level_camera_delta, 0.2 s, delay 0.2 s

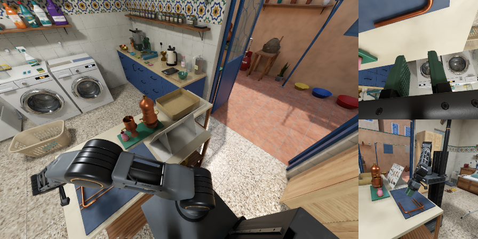R -539 637 220, -27 87 42, -83 1 -56, 30. Base. Camera 1613, 0 72 70, 100 0 0

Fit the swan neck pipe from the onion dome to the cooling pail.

R504531472500499500500 B500500500
